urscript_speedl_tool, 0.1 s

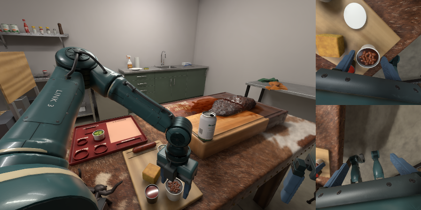R 303 265 129, 0 100 0, 80 0 -61, 110. L 53 399 278, -1 100 1, 80 1 -61, 69. Base. Camera 454, 0 39 92, 100 0 0

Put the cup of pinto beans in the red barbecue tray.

speedl(in_tool([0.000, 0.000, 0.000, 0.00, 0.00, 0.00]), a=5) # right
rq_move(0) # right
speedl(in_tool([-0.003, -0.001, 0.020, 0.00, 0.00, 0.00]), a=5) # left
rq_move(95) # left
set_base([0.000, 0.000, 0.00])
